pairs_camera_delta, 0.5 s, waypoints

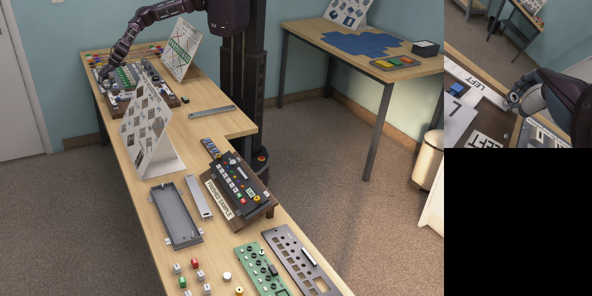R -599 -323 2054, -1 85 52, -92 19 -33, 21, tips 13 21 104, 21 56 106, 5 54 105, -8 34 49, -17 32 46. Base. Camera 1707, 0 -83 -55

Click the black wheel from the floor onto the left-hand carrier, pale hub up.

position x=+2 y=+2 z=+3 rotation rx=+0.0 ry=-0.1 rz=+0.0 grip=-14 thumb thumb_x=+3 thumb_y=+23 thumb_z=-8 index index_x=-3 index_y=-12 index_z=-3 middle middle_x=+0 middle_y=-11 middle_z=-5 ring ring_x=+0 ring_y=+0 ring_z=-1 little little_x=+1 little_y=+1 little_z=+0 | base forward=+0 left=+0 turn_left=+0.0
